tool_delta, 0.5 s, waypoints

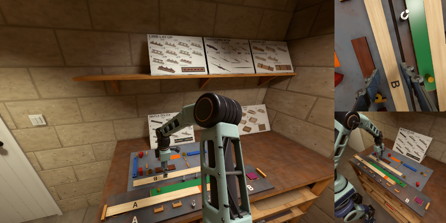R -19 615 502, 0 100 -1, 24 -1 -97, 49. Base. Camera 691, 0 39 92, 100 0 0

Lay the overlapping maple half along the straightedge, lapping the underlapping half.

R500500538500499500500 B500500500
